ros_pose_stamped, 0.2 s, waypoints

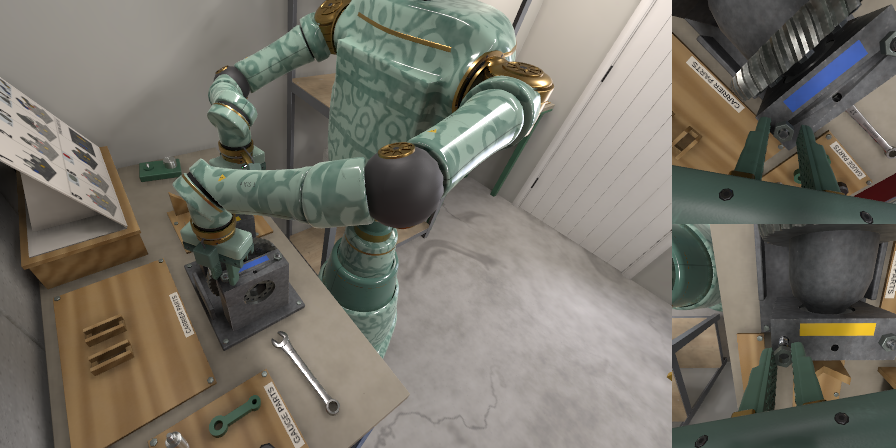R 387 -86 1009, 0 1 -100, 97 23 0, 16. L 499 87 988, 0 -1 -100, -60 80 0, 27. Base. Camera 588 489 1501, -48 -55 -68, -81 57 11
right_pose: {position: {x: 0.3868, y: -0.0862, z: 1.0086}, orientation: {x: -0.620, y: -0.784, z: -0.002, w: 0.002}}
right_gripper: {position: 0.0159}
left_pose: {position: {x: 0.4988, y: 0.0866, z: 0.9876}, orientation: {x: 0.314, y: -0.949, z: 0.002, w: 0.003}}
left_gripper: {position: 0.0270}
base: {forward: 0.0000, left: 0.0000, turn_left: 0.000}

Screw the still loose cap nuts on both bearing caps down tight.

right_pose: {position: {x: 0.3869, y: -0.0849, z: 0.9998}, orientation: {x: -0.621, y: -0.784, z: -0.003, w: 0.002}}
right_gripper: {position: 0.0000}
left_pose: {position: {x: 0.4987, y: 0.0864, z: 0.9877}, orientation: {x: 0.314, y: -0.949, z: 0.002, w: 0.003}}
base: {forward: 0.0002, left: 0.0002, turn_left: 0.000}
